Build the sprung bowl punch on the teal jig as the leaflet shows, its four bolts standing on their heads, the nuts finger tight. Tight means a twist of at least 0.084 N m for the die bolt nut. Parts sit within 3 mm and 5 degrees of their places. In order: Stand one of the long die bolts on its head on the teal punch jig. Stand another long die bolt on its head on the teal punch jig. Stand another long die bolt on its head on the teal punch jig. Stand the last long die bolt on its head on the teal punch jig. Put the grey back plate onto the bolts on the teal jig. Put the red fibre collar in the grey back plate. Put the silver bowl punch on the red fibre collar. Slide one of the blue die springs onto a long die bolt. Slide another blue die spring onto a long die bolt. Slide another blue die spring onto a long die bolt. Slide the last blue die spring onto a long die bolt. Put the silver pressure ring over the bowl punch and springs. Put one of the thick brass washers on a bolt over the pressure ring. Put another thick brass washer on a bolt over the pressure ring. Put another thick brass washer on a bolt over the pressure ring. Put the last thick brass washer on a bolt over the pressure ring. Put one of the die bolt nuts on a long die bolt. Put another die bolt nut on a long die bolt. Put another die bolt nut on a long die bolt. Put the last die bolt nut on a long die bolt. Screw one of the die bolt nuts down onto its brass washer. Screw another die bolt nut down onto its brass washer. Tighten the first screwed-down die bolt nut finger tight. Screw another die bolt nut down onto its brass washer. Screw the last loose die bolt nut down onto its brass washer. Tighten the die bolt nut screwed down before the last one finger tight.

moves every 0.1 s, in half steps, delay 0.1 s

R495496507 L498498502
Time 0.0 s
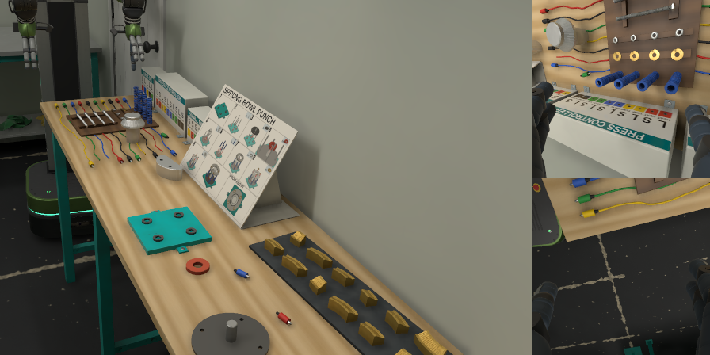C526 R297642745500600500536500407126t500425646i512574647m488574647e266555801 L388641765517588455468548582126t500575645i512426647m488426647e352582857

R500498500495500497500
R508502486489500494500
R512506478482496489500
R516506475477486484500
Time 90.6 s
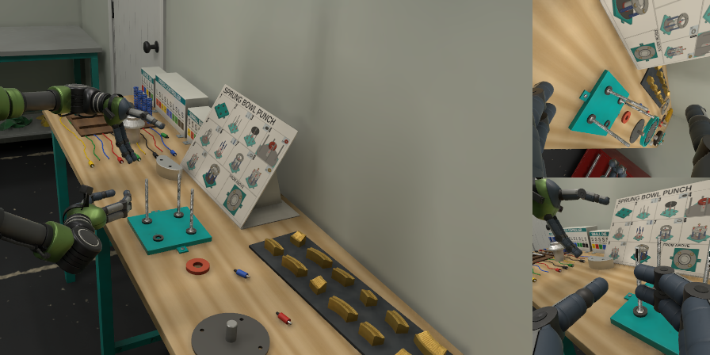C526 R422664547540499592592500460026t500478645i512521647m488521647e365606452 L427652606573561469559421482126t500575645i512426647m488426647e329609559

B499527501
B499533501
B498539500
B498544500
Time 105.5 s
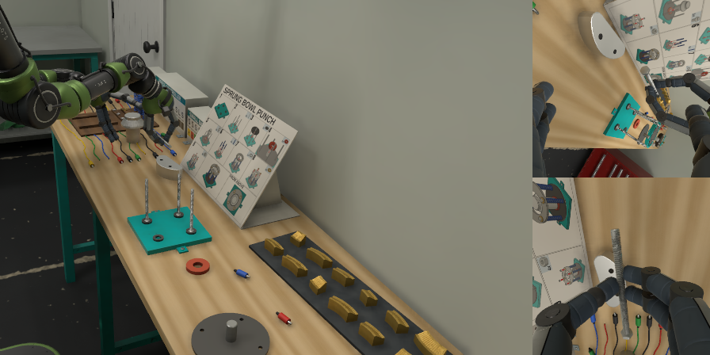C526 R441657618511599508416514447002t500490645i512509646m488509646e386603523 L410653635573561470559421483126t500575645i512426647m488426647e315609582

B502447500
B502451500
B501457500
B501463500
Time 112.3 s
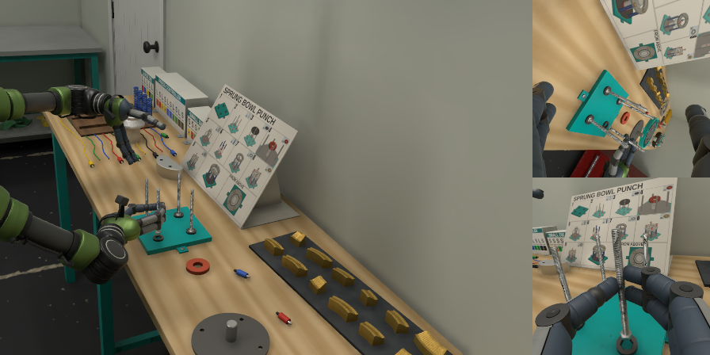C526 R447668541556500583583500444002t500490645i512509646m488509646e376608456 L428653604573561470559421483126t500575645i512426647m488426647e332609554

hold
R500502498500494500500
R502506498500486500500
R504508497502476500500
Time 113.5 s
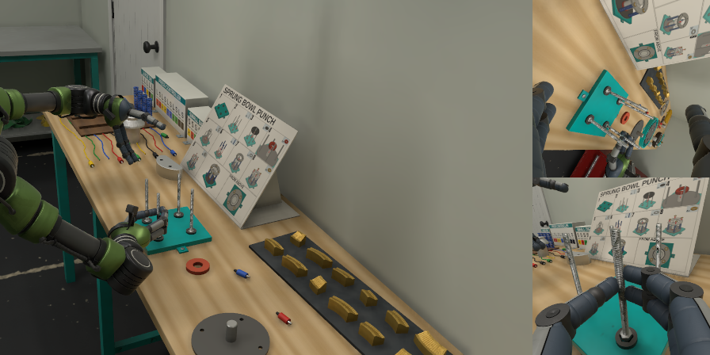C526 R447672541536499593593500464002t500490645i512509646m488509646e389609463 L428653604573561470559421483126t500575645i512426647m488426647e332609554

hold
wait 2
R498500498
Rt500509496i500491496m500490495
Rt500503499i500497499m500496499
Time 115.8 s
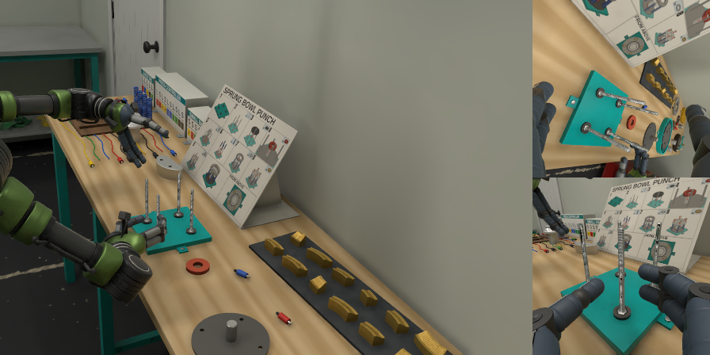C526 R445672532524505597596487477034t500474645i512525646m488525646e386609463 L436650590578559482547424456126t500575645i512426647m488426647e325608549

R534494508465450459500 L534486415562520473500
R533494504462450458500 L525486423562520473500
R531494501462450458500 L516488428565520475500
R530492495462448458500 L507488436565520475500
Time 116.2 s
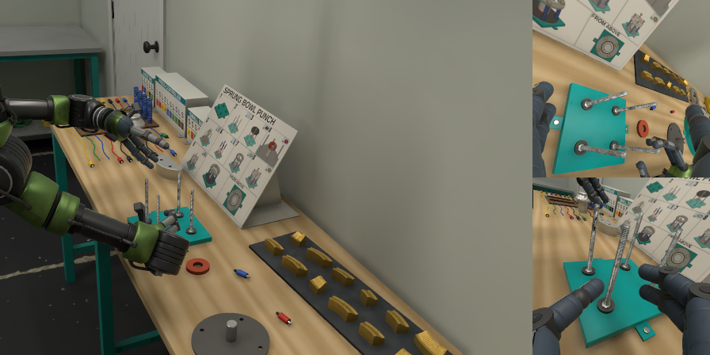C526 R450672533499523597592462511034t500474645i512525646m488525646e394609464 L442648576586551493530441425126t500575645i512426647m488426647e318607549

R531492489464448457500 L498490441564520473500
R531492482464448457500 L489490445562520473500
R534494476462448458500 L479494449562520473500
R537494465462450458500 L469492452564520473500
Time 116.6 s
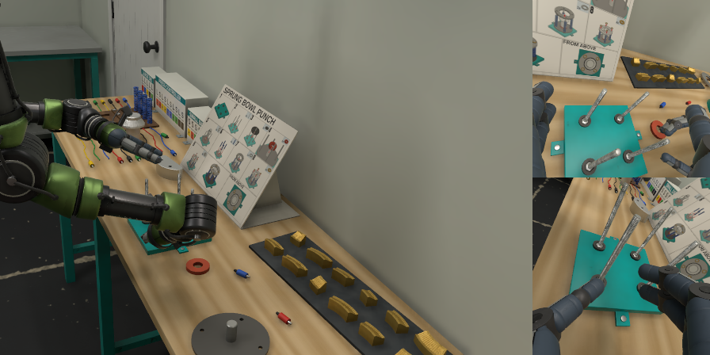C526 R456671530479546586571447546034t500474645i512525646m488525646e402608467 L441646567592539500513470406126t500575645i512426647m488426647e312606549

R537494457462450458500 L460494454565520475500
R541494446462450458500 L447494454565520475500
R544492436462448458500 L437496452565520475500
R552492422462448456500 L429498453562520473500
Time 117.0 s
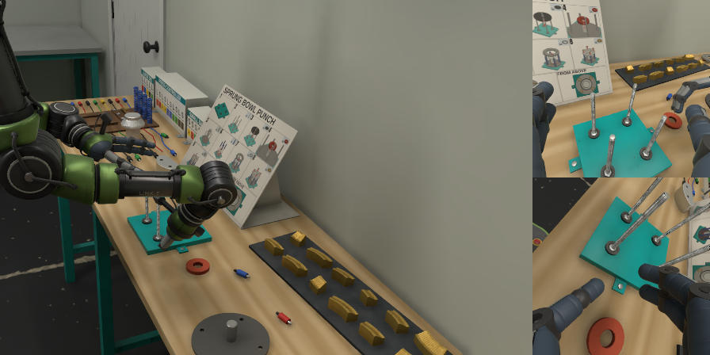C526 R463671521470570565540447575034t500474645i512525646m488525646e406607469 L433645559597524501500507400126t500575645i512426647m488426647e302602547

R554494412462448458500 L423498452561518475500
R560496400462450458500 L423500456553516479500
R563496392465452459500 L430500461546514482500
R565498383467454461500 L444500471534510486500
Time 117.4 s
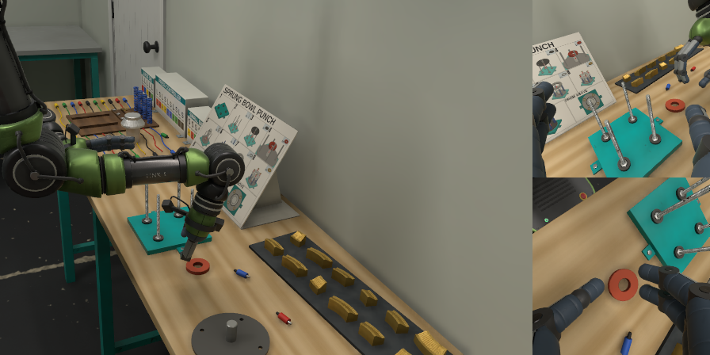C526 R473670505474588540503460591034t500474645i512525646m488525646e407607469 L421645551599510497493539408126t500575645i512426647m488426647e291597546

R564498379467456463500 L459500477523508490500
R564500377470460467500 L475500486513504494500
R564500377472462468500
R562500380475466470500
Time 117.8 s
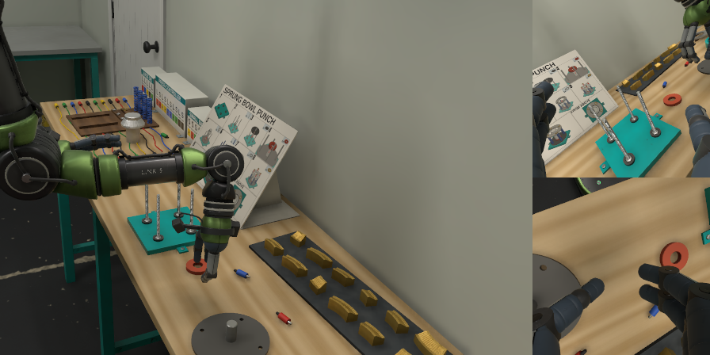C526 R484670484485597518473478594034t500474645i512525646m488525646e405608467 L415645549600506495492549413126t500575645i512426647m488426647e287595546

R558502389477470473500
R544510411482478479500
R530518440487486486500
R515518469
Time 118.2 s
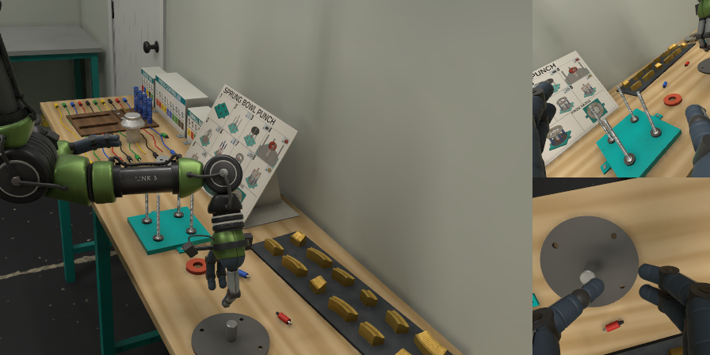C526 R493671467496600506458493590034t500474645i512525646m488525646e403608465 L415645548600506495492549413126t500575645i512426647m488426647e287595546

R504510487497496496500
hold
hold
R498500500
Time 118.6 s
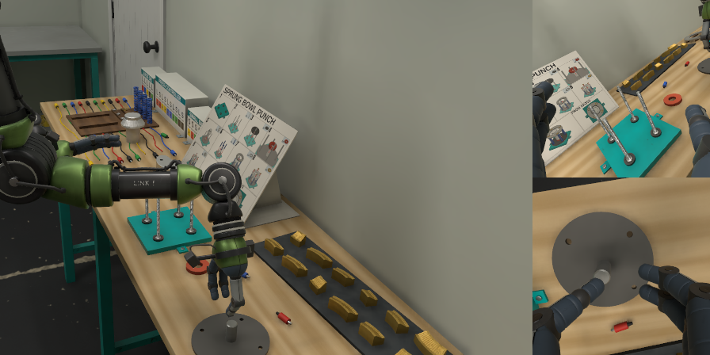C526 R494673466497600505456495590034t500474645i512525646m488525646e403608465 L416645549600506495492549413126t500575645i512426647m488426647e287595546

hold
R505504493
R517512481
R524528472500498500500
R522546472
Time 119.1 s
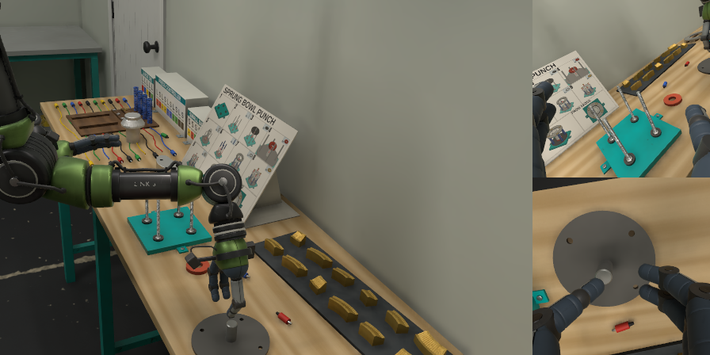C526 R496674464497600505456495590034t500474645i512525646m488525646e405608465 L415645549600506495492549413126t500575645i512426647m488426647e287595546

R515554479500498498500
R508550490500498498500
R501534496
R498518500
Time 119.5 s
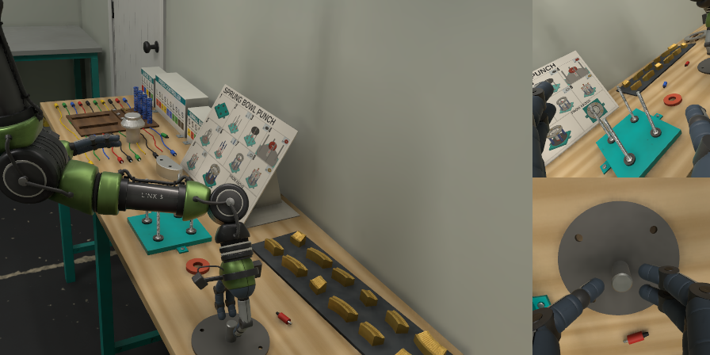C526 R499683461498600505455495589034t500474645i512525646m488525646e408607465 L416645548600506495492549413126t500575645i512426647m488426647e287595546

hold
hold
hold
hold
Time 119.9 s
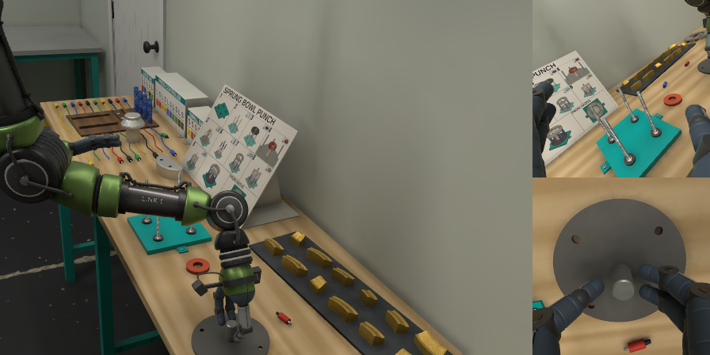C526 R498684461498600505454495589034t500474645i512525646m488525646e408607465 L416645549600506495492549413126t500575645i512426647m488426647e287595546

hold
R498498500
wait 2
R498498500t500504500i500495500m500496500
hold
Ri500495500m500496500
Rt500504500i500495500m500496500
Rt500504500i500495500m500496500
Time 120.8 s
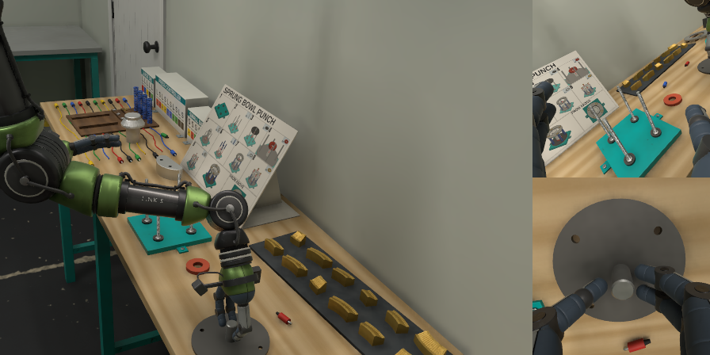C526 R498684461498600505454495589026t500478645i512520646m488521646e408607465 L416645549600506495492549413126t500575645i512426647m488426647e287595546

Ri500495500m500496500
Rt500504500i500495500m500496500
Rt500504500i500495500m500496500
Rt500499500i500498500m500496500
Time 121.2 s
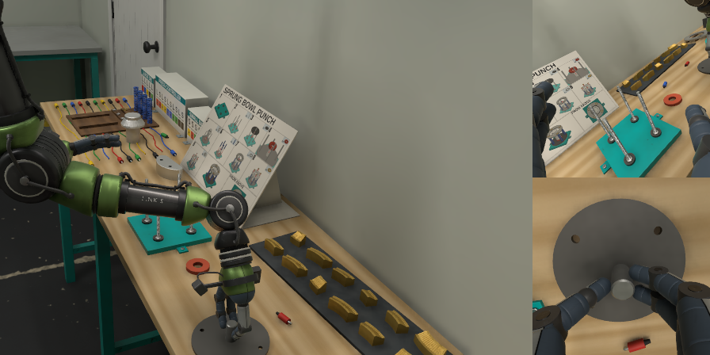C526 R498684461498600505454495589017t500482645i512515647m488517646e408607465 L416645549600506495492549413126t500575645i512426647m488426647e287595546

Ri500500499m500496500
Ri500500499m500496500
Ri500499500m500501500
Rt500511496i500491497m500493497
Rt500519492i500484494m500486494
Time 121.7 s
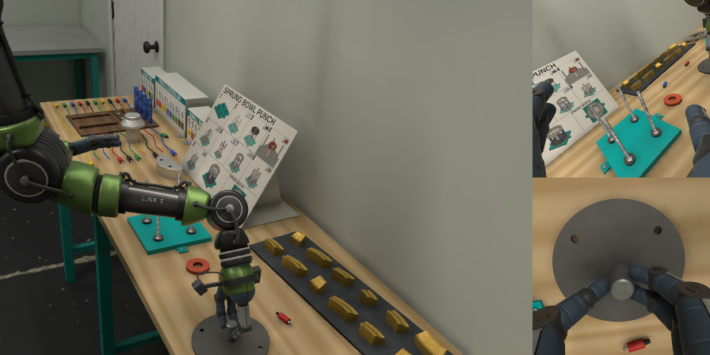C526 R498684461498600505454495589015t500482645i512514647m488513646e408607465 L415645549600506495492549413126t500575645i512426647m488426647e287595546

Rt500517493i500486494m500487495
Rt500518492i500484493m500486494
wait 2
R498474500m500488495
R495448505500498500500
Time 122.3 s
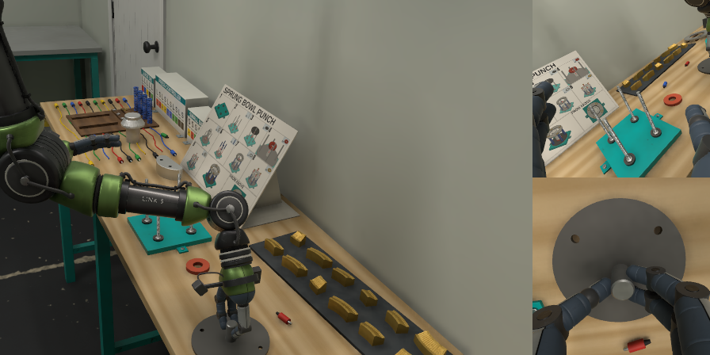C526 R498684461498600505454495589012t500484644i512513646m488511646e408607465 L416645549600506495492549413126t500575645i512426647m488426647e287595546

R486420527500488500500t500519492i500483493m500487494
R475404553500476500500t500521490i500481491m500484493
R459396580500462500500t500523488i500478490m500482492
R452402596500454500500t500524487i500477489m500481491
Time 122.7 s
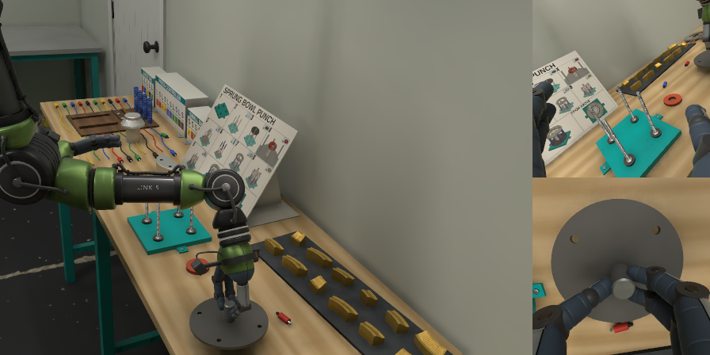C526 R495671468497600504445495583011t500485644i512514646m488511646e402608465 L416645548600506495492549413126t500575645i512426647m488426647e287595546

R447410605502450500500m500482491
R446422609502450500500
R446428611502448500500
R446434613502446500500
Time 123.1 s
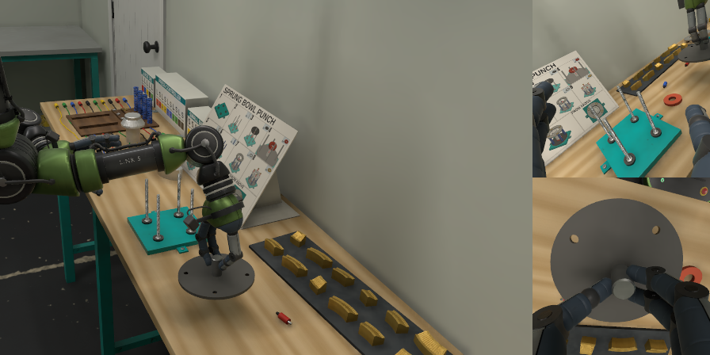C526 R487657486496600503423495563010t500485644i512514646m488511646e394609465 L416645549600506495492549413126t500575645i512426647m488426647e287595546

R442440613500446500500
R443444615500446500500
R441448620500444502500
R439452620502442502500
